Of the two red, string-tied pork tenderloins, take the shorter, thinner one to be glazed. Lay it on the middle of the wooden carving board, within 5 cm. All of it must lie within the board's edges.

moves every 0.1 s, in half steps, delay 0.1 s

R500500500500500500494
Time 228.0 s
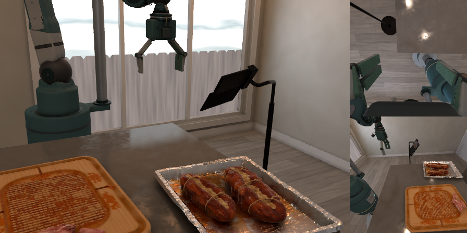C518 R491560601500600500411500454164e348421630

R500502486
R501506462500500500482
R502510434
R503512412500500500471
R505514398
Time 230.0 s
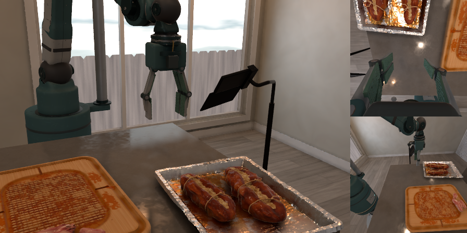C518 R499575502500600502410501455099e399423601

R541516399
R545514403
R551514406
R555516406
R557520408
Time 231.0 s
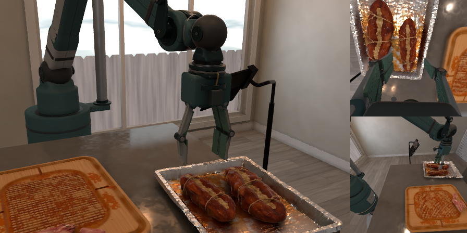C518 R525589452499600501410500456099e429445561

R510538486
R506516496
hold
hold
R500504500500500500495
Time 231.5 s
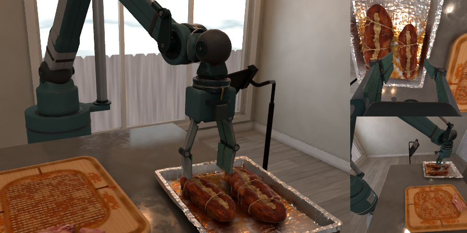C518 R527595449500600500410500456099e433450556

R500518500500496500500
R500536500500492500500
R500550502500492500500
R500556502
R502552500500498500500
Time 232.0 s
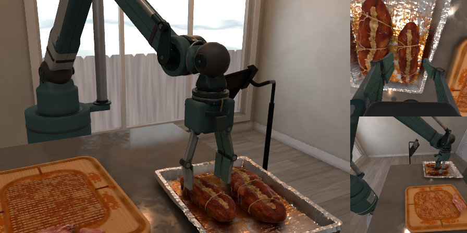C518 R527604449500600500413500451094e435452554

R500540500
R500530500
R500526500
R500516500
hold
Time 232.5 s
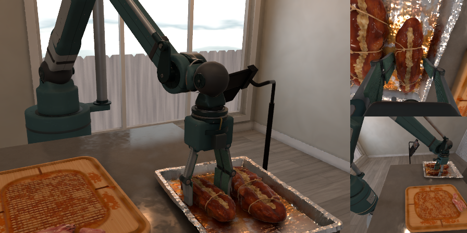C518 R527614449500600500413500451094e438456551

hold
R500500500500500500465
hold
hold
hold
hold
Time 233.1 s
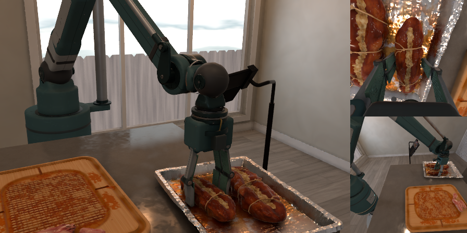C518 R527614449500600500413500451084e439456551

hold
hold
hold
R500484500
R500464500
R500440500
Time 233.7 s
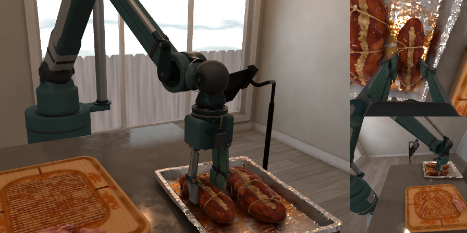C518 R527613449500600500413500451062e438455551

R498424500
R486412498
R472416497
R456444495
R452472495
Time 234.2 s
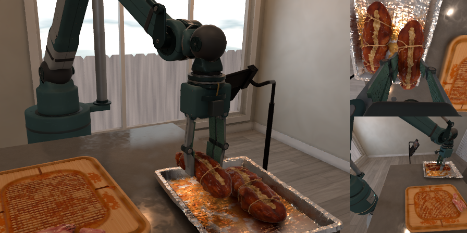C518 R522591448500600500413500451061e431448558

R468490497
hold
hold
hold
hold
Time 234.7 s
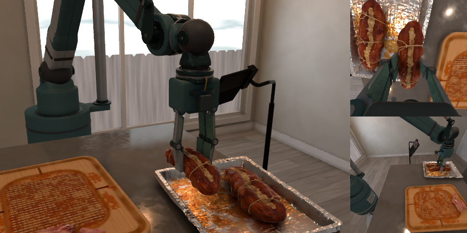C518 R517590448500600500413500451061e427445560

hold
R494496500
R468496497
R436498492
R410498491
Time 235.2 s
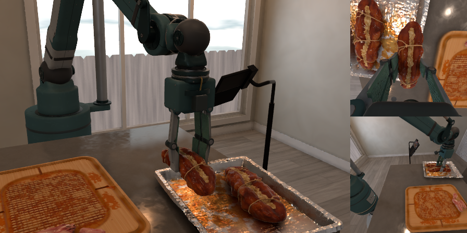C518 R512590447500600500413500451061e425444560

R398498489
R392496487
R392496487
R392496489
R392496489
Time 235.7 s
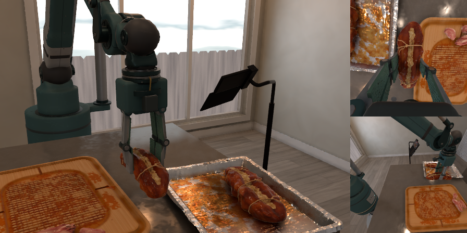C518 R486590445502600500413501451061e412438563

R392498487
R392498487
R392496487
R392498487
R392506487
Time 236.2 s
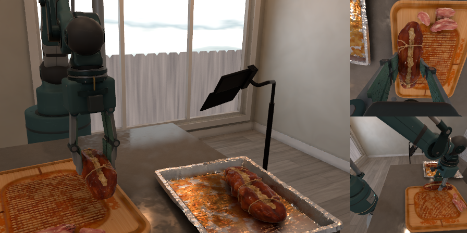C518 R453590442502600500413502451061e400433566

R396516489
R410536489
R432554490
R462556493
R486548498
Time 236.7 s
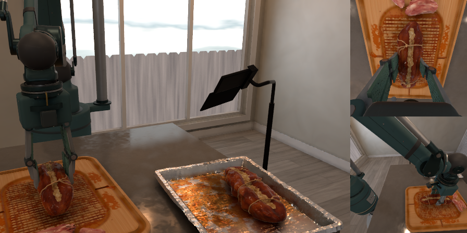C518 R429600440502600500413501451061e392433564

R500540500
R502532500
R502516500
R500504498
hold
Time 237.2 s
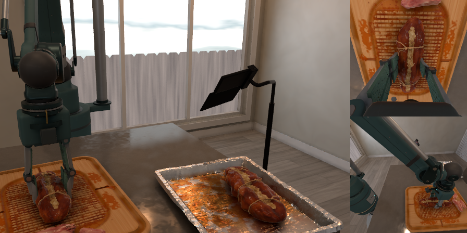C518 R429608439500600500413500451061e394436557

hold
R500502500502500500536
hold
R500500500
hold
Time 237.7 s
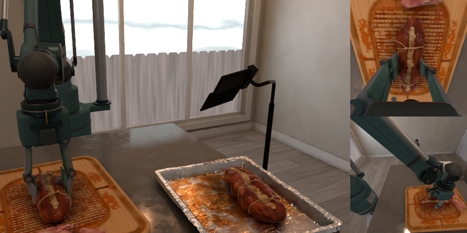C518 R428608440500600500413500451064e394437557

hold
hold
R500496500
R500474500
R500448500
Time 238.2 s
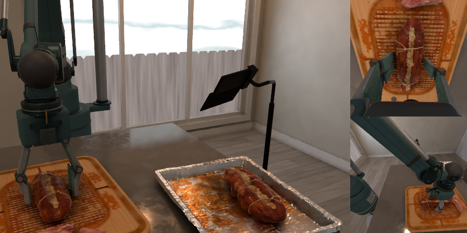C518 R429607439500600500413500451098e394437557

R500428500
R500416500
R500412500
R500416500
R500428500
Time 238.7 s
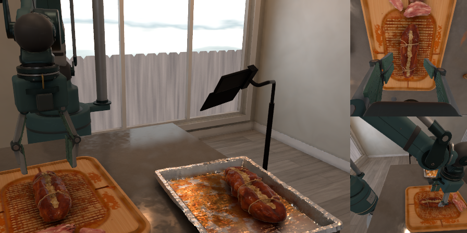C518 R429586439500600501413500451098e391431568

R500444500
R502472500
R500492500
hold
hold
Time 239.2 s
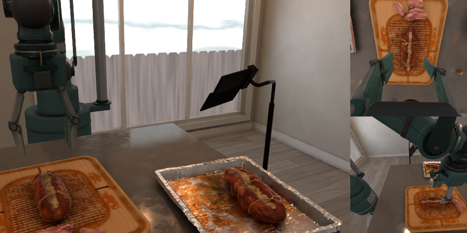C518 R428576439500600500413500451098e389428575

hold
hold
hold
hold
hold
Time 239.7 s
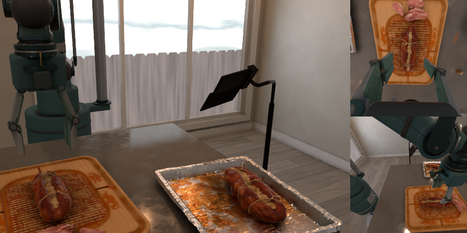C518 R428576439500600500413500451098e389428575

hold
hold
hold
hold
hold
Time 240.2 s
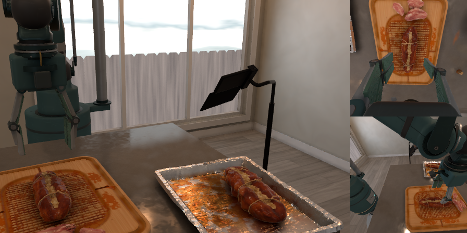C518 R428576439500600500413500451098e389428575

done
